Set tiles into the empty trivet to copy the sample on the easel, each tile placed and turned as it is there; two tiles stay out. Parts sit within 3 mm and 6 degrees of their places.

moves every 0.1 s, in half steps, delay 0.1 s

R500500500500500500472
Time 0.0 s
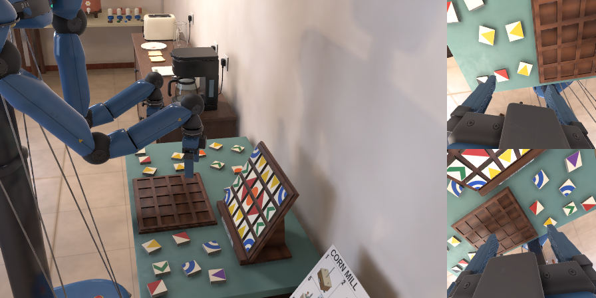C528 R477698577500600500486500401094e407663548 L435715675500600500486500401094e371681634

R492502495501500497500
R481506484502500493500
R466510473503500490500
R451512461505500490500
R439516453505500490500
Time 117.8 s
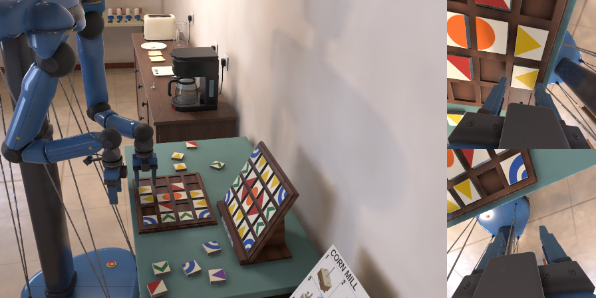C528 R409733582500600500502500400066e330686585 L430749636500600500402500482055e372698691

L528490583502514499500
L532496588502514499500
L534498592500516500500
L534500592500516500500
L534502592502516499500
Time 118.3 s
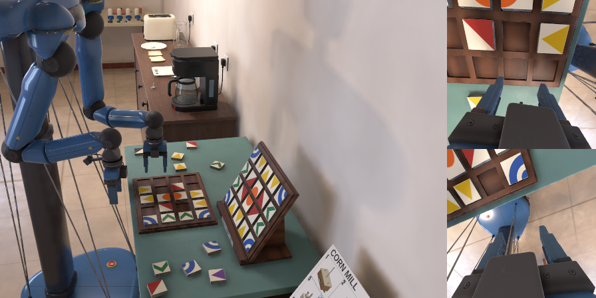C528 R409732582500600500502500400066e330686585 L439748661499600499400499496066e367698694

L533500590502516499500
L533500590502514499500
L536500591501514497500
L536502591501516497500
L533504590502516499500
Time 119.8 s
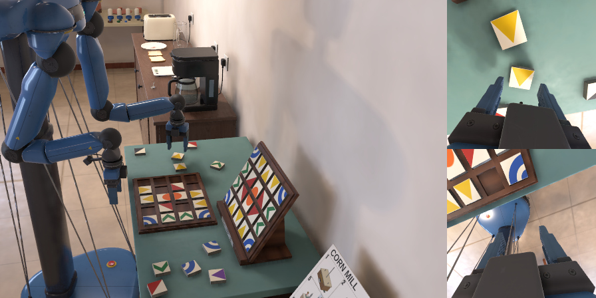C528 R409732582500600500502500400066e330686585 L455751705500600500402500522066e377698692

L500536500
L498532501
L498522501
L500514500500500500478
hold
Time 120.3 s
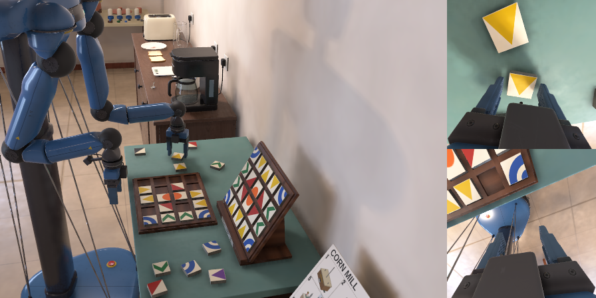C528 R409732582500600500502500400066e330686585 L455760705500600500402500522066e377698692

hold
hold
hold
hold
L500496500
L500484500500500500490
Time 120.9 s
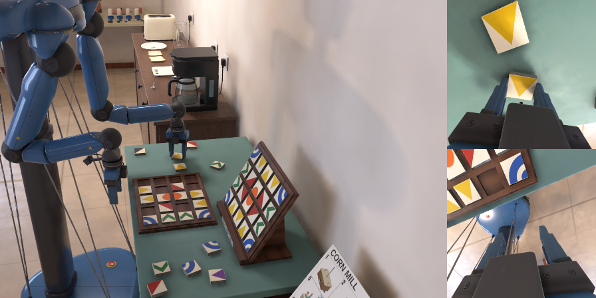C528 R409732582500600500502500400066e330686585 L455760705500600500402500522049e377698692

L499468498500498500500
L504460488500490500500
L508460476500478500500
L515464456500460500500
L521472438500444500500
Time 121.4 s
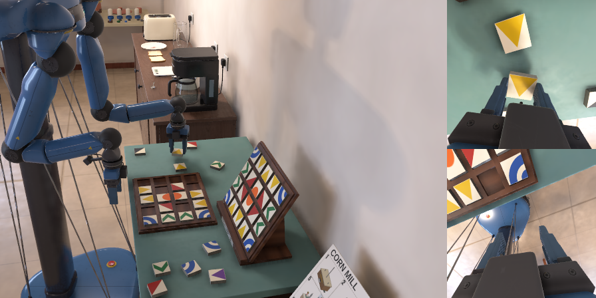C528 R409732582500600500502500400066e330686585 L457751702501600501400500509049e378698692

L524482429500436500500
L524492424498432501500
L525496421498430501500
L525498421498430501500
L526498423500432500500
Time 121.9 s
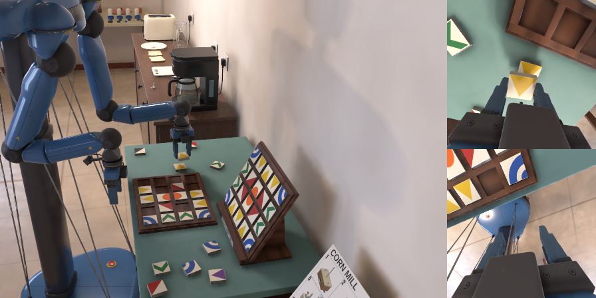C528 R409732582500600500502500400066e330686585 L463748681500600501414500449049e385697689

L525500421500430500500
L525500421500430500500
L524500424498430501500
L524500424497430499500
L523504422499430498500
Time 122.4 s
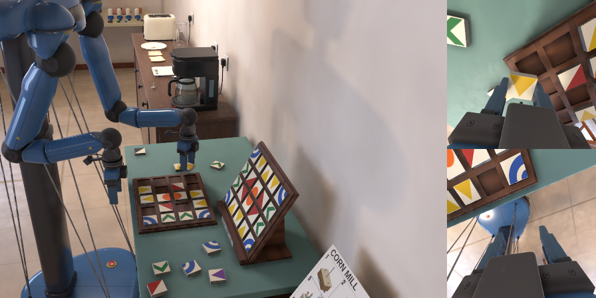C528 R409732582500600500502500400066e330686585 L470748660499600500464500407049e396694683

L523508427500434500500
L521508434500440500500
L518508446499452498500
L511508461497466499500
L506504483498482501500
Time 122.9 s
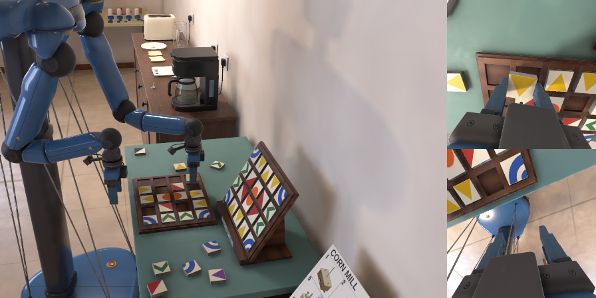C528 R410733582500600500502500400066e330686584 L476751642500600500518500402049e404691676

hold
L500498500
hold
L500500500
L501510502501500497500
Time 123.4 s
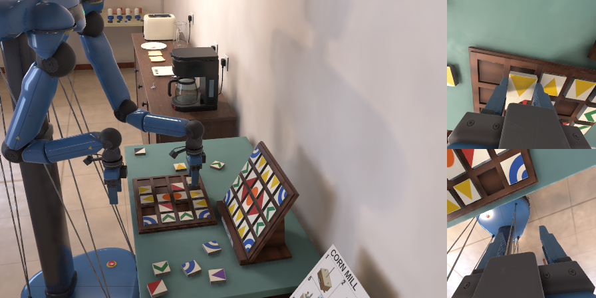C528 R409732582500600500502500400066e330686585 L476751640499600500522500403049e405690675

L501518504
L501520502
L503518501
L500514500
L500510500
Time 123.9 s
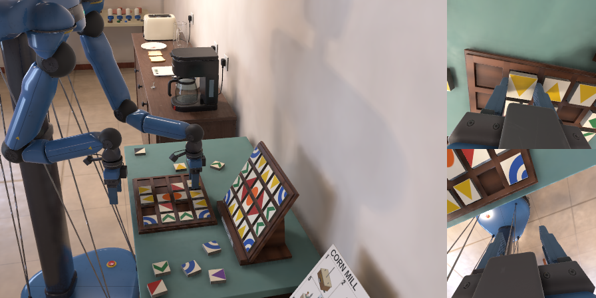C528 R409732582500600500502500400066e330686585 L477756641500600500522500403049e405690675

L500506500
L500504500500500500510
L498502501500500500506
hold
hold
hold
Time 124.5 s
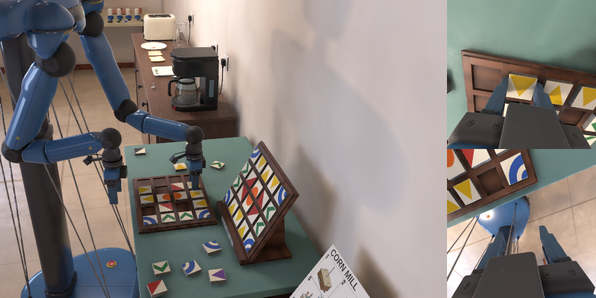C528 R409733582500600500502500400066e330686585 L477757641500600500522500403049e405690675

hold
hold
hold
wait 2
L502496499
L502484499
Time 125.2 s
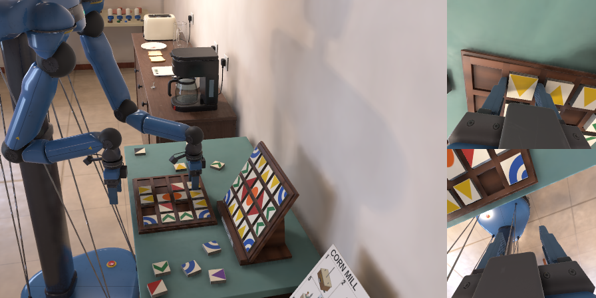C528 R409732582500600500502500400066e330686585 L477757641500600500522500403055e405690675

L501472502
L505468513500506500500
L515468528500512500511
L526474546500520500500
L532482560500528500500
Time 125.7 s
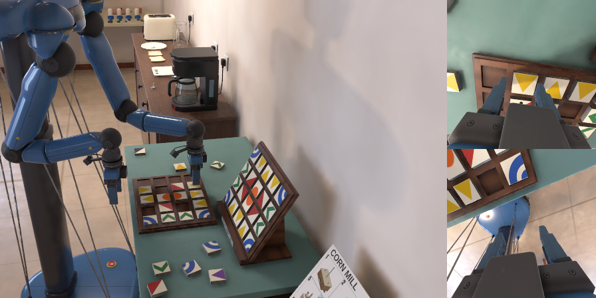C528 R409732582500600500502500400066e330686585 L479750645501600500516500401055e406690677

L536490570500532500500
L540494575500534500500
L540498575500534500500
L540500575500534500500
L540502575500534500500
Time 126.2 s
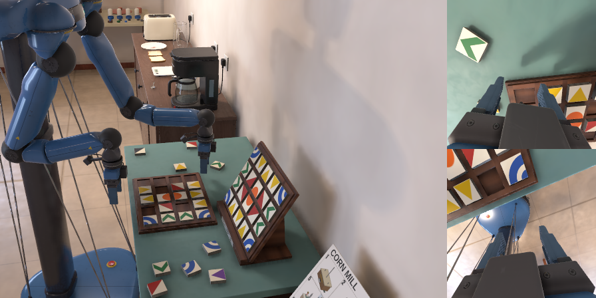C528 R409732582500600500502500400066e330686585 L491748667500600499481499402066e412688683

L540504575502532499500
L538506571502532499500
L534510566500530500500
L527510552500522500500
L518508536501516497500
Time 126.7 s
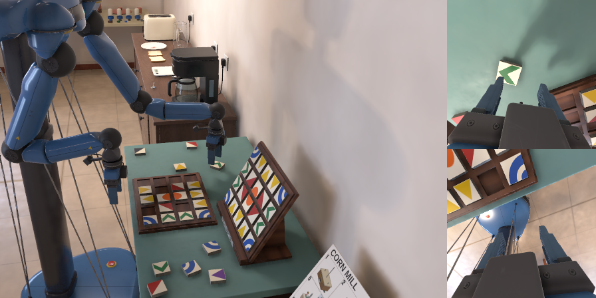C528 R409732582500600500502500400066e330686585 L500750684500600499456499410066e421684689

L511504517
L501500504500502500500
L500498500
L500500500
hold
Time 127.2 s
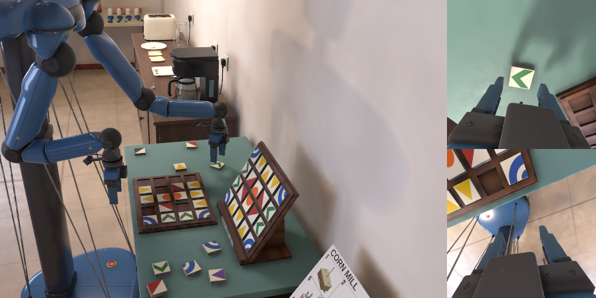C528 R409732582500600500502500400066e330686585 L502751687500600499451500413066e422683690

L500502500
L498516501502500499500
L498532501
L500536500
L500530500500502500500
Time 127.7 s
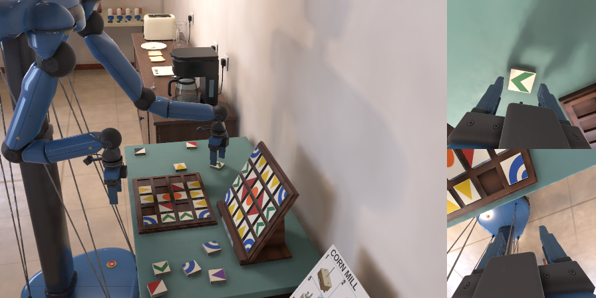C528 R409732582500600500502500400066e330686585 L502757688500600500451500413066e423682690

L500522500
L500514500500500500478
L500506500
hold
hold
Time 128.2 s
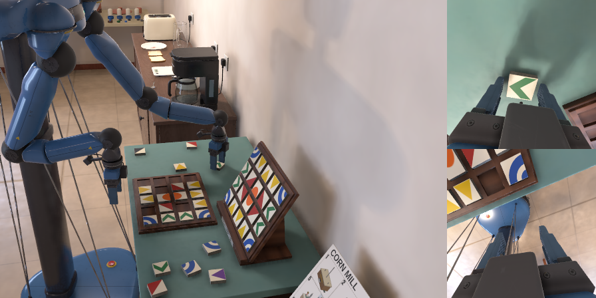C528 R409732582500600500502500400066e330686585 L502760688500600500451500413062e424682690

hold
hold
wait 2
L500496500
L500484500500500500490
L499468498500502500500
